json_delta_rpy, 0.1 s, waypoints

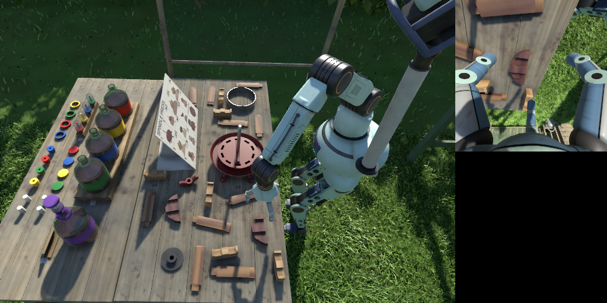R 300 404 148, -11 -4 -99, -99 8 11, 124, tips 0 -70 147, 60 35 146, -60 35 146. Base. Camera 380 952 1165, 9 -60 -79, -98 -18 3

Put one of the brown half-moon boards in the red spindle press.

{"arm": {"position": {"x": 0.0, "y": 37.6, "z": -64.6}, "rotation": {"roll": 2.1, "pitch": 0.5, "yaw": 13.1}, "thumb": {"thumb_x": 0.0, "thumb_y": -0.2, "thumb_z": 0.0}, "index": {"index_x": 0.2, "index_y": -0.3, "index_z": 0.8}, "middle": {"middle_x": -0.2, "middle_y": -0.3, "middle_z": 0.8}}}
